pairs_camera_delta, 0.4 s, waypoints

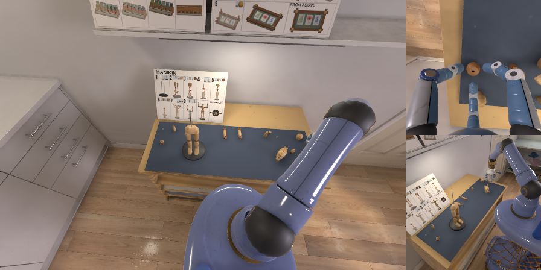R 579 75 852, 0 57 82, -89 -38 26, 43, tips 0 -30 146, 26 14 147, -25 15 147. Base. Camera 790, 0 -57 -82

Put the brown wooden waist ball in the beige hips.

position x=+1 y=+14 z=+19 rotation rx=+0.0 ry=+0.6 rz=+0.1 grip=+3 thumb thumb_x=+0 thumb_y=-1 thumb_z=+0 index index_x=+1 index_y=+1 index_z=+0 middle middle_x=-1 middle_y=+1 middle_z=+0
